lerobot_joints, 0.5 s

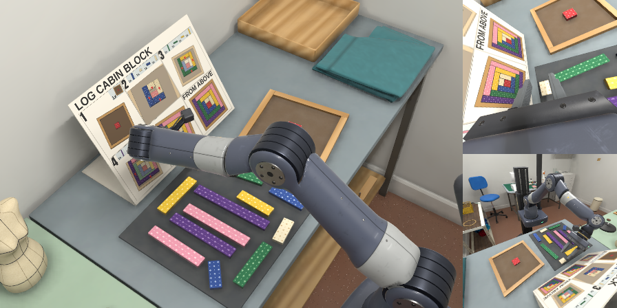R joints -12 59 48 -46 82 -74, 676 -35 85, 8 -71 -70, -99 -11 0, 37. Torso joints 398. Base. Camera 9 586 1083, 43 -49 -75, -76 -64 -2
{"j1.pos": -11.7, "j2.pos": 58.8, "j3.pos": 47.8, "j4.pos": -46.0, "j5.pos": 82.0, "j6.pos": -74.5, "grip.pos": 34, "t1.pos": 397.8, "forward.pos": 0.0, "left.pos": 0.0, "turn_left.pos": 0.0}

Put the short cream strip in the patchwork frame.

{"j1.pos": -12.0, "j2.pos": 60.1, "j3.pos": 46.8, "j4.pos": -46.5, "j5.pos": 81.5, "j6.pos": -74.1, "grip.pos": 34, "t1.pos": 397.8, "forward.pos": -0.1, "left.pos": -0.1, "turn_left.pos": 0.0}
